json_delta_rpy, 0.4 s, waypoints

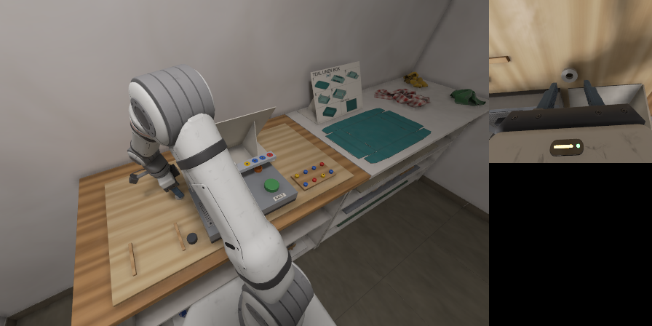R 549 104 56, 1 -24 -97, 100 2 1, 52. Base. Camera -4 110 660, 64 -35 -69, -48 -88 0

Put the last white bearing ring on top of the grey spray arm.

{"arm": {"position": {"x": -0.8, "y": 0.1, "z": -12.2}, "rotation": {"roll": 0.2, "pitch": 0.4, "yaw": 0.0}}}
